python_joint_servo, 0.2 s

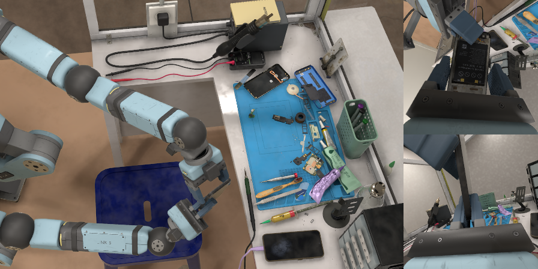R joints 49 -11 -3 51 -58 42 -101, 864 -34 168, 57 63 52, 79 -59 -17, 7. L joints 80 -14 -19 37 24 -85 -10, 862 -27 245, 42 -32 -85, 59 81 -1, 70. Torso joints 118. Camera 921 -563 1518, -8 47 -88, 97 26 5
right.servo_j([0.848, -0.188, -0.045, 0.889, -1.019, 0.728, -1.763])
right.gripper.move(0.007)
left.servo_j([1.401, -0.245, -0.324, 0.644, 0.420, -1.481, -0.175])
left.gripper.move(0.070)
torso.move(0.118)

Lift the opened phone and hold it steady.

right.servo_j([0.848, -0.188, -0.046, 0.890, -1.019, 0.727, -1.762])
left.servo_j([1.401, -0.245, -0.324, 0.647, 0.420, -1.481, -0.173])
left.gripper.move(0.066)
